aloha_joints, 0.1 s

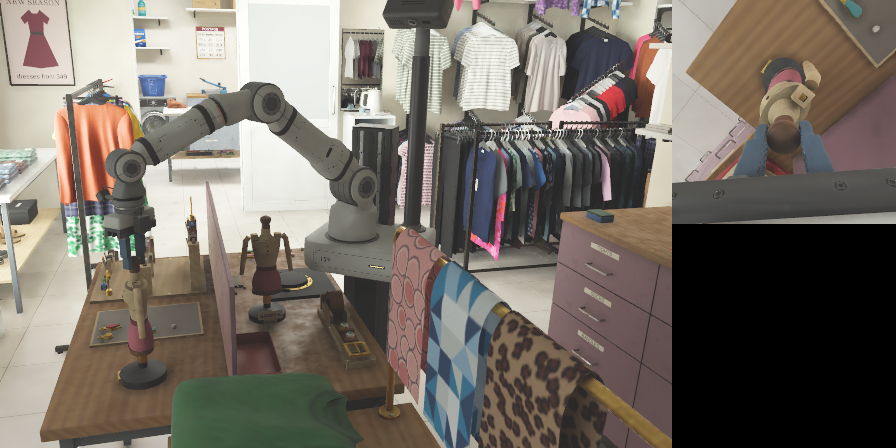R joints 30 46 69 0 65 -114, 638 -331 302, 0 0 -100, -100 10 0, 30. Torso joints 608. Base. Camera 1669 549 786, -90 -34 -29, -36 93 2
[0.522, 0.806, 1.199, 0.005, 1.136, -1.997, 0.27, 0.608, 0.000, 0.000, 0.000]

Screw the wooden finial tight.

[0.522, 0.803, 1.209, 0.005, 1.128, -1.549, 0.00, 0.607, 0.000, 0.000, 0.000]
